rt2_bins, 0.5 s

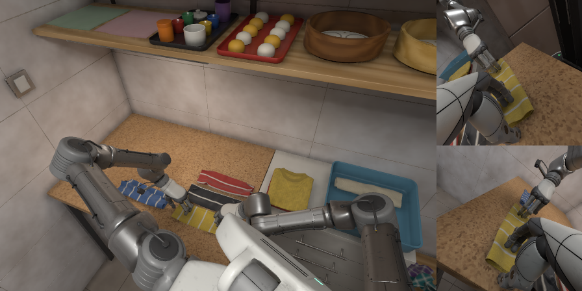R 427 239 817, 0 3 -100, -6 100 3, 49, tips 13 17 134, 26 83 136, 7 83 135, -11 43 72. L 413 466 816, 0 -3 -100, -6 100 -3, 50, tips 13 -17 134, 26 -83 135, 7 -83 135, -11 -44 71. Base. Camera -53 -28 1806, 62 37 -69, 46 -88 -5

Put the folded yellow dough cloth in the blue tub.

0 128 133 128 130 128 128 191 129 134 128 128 123 128 128 120 128 128 128 128 128 124 128 126 128 128 176 129 122 128 128 135 128 128 133 127 128 128 128 128 128 128
